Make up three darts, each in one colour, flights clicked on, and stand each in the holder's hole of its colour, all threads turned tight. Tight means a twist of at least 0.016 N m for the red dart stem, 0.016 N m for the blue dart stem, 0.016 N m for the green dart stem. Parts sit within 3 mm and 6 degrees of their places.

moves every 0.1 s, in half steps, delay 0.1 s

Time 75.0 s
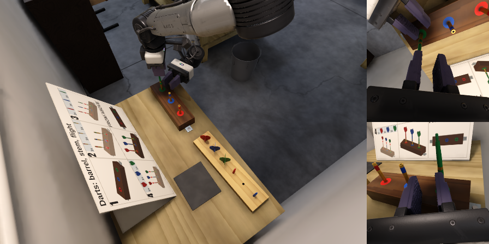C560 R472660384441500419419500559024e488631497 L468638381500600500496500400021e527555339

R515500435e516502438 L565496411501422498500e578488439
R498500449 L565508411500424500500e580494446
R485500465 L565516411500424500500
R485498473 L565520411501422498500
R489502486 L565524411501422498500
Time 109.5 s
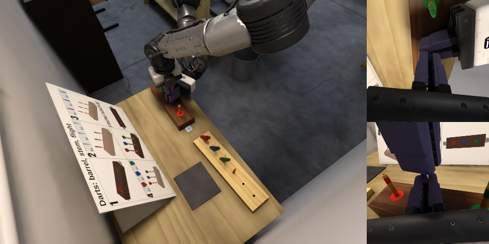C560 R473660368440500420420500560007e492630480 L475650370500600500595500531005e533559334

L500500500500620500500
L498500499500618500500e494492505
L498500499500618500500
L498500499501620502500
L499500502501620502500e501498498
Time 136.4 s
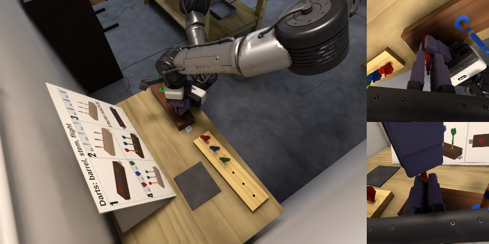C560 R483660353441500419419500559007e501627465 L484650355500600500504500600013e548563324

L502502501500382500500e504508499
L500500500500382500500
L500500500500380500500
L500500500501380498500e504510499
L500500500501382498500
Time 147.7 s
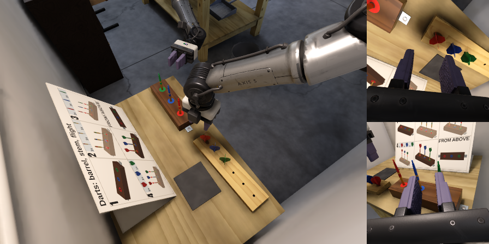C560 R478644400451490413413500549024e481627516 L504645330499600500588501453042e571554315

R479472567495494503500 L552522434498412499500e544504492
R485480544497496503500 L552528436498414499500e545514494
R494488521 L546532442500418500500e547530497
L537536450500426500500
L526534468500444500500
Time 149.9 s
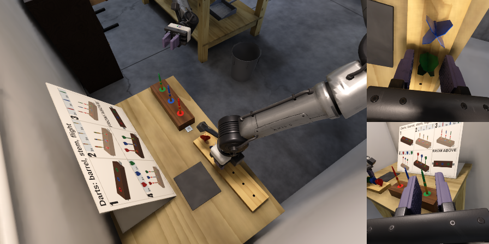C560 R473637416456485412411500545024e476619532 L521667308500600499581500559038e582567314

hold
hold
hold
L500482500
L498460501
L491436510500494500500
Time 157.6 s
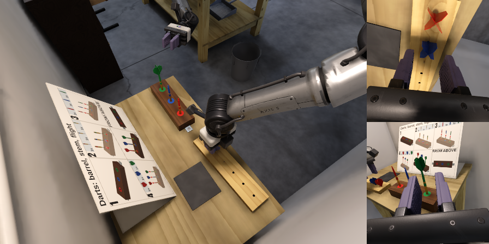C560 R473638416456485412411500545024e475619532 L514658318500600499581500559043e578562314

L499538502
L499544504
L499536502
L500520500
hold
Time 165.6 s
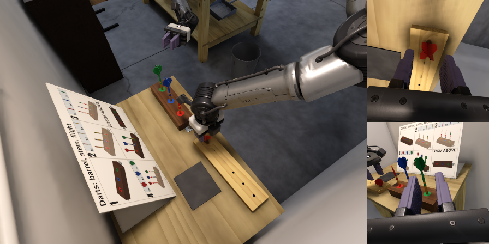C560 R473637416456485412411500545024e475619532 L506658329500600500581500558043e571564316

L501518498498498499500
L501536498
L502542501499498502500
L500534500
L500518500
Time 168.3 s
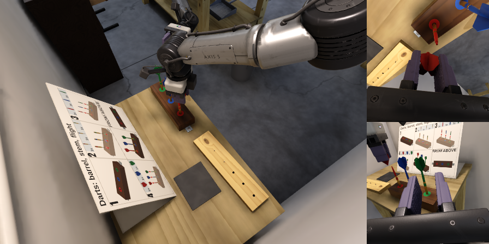C560 R473637416456485412411500545024e475619532 L486637352500600500529500596025e555556320

L490504514500490500500
hold
hold
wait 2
L502504501
L502508499
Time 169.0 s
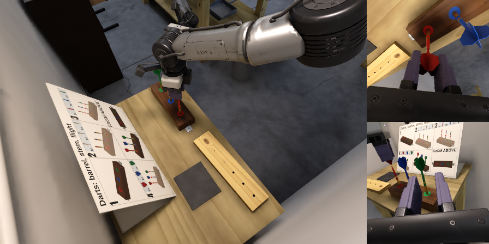C560 R473638416456485412411500545024e475619532 L484637355500600500523500597025e551557322

L502510499
L500510500
L499510502
L502512501
L504514501
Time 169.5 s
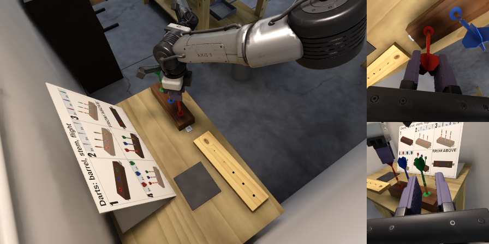C560 R473637416456485412411500545024e475619532 L484639355500600500523500597025e551558322

L504518501
L503518503
L503518503
L504514501
hold
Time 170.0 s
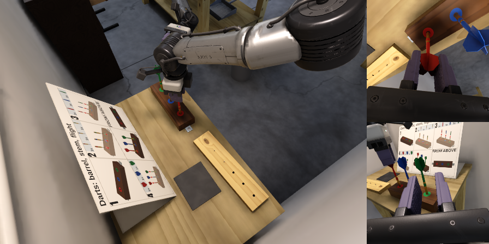C560 R473638415456485412411500545024e475619532 L484641355499600500523500597025e550559323

hold
L504508501
L504502499501500498515
L502500501
L500500500
hold
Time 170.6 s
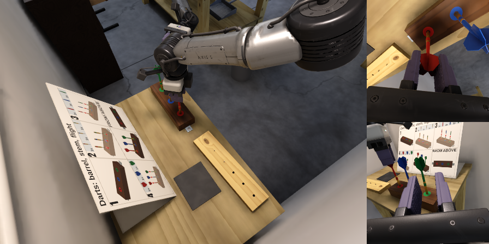C560 R473638416456485412411500545024e475619532 L485641355500600500523500597025e551559323

hold
hold
L500496500
L500478500
L504454499
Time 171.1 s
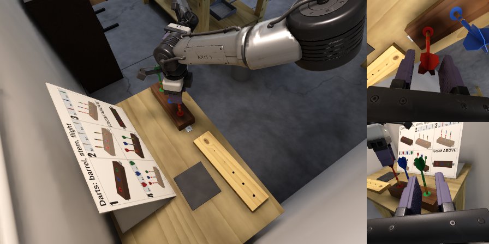C560 R473637416456485412411500545024e475619532 L485640355500600500523500597040e551559323

L523438500500500500503e523460486
L548436501
L572454502
L582474503
L568488503
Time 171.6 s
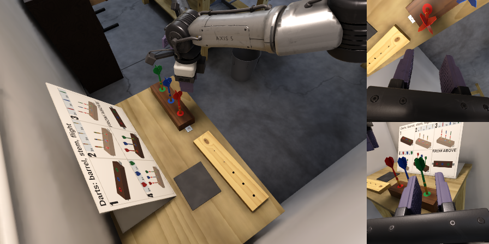C560 R473637415456485412411500545024e475619532 L496626355500600500523500597043e560550318

L545492503
L520496502
L506500500
hold
hold
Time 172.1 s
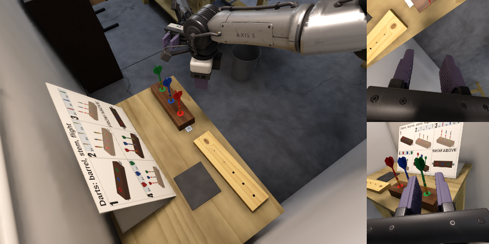C560 R473637416456485412411500545024e475619532 L505624356500600500523500597043e569550315

hold
hold
hold
hold
hold
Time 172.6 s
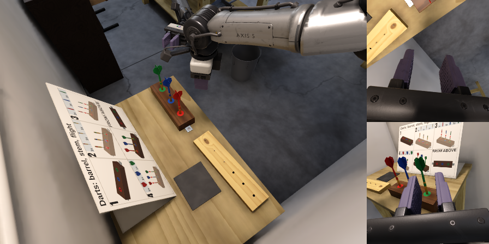C560 R473638416456485412411500545024e475619532 L505625356500600500523500597043e569550315

done
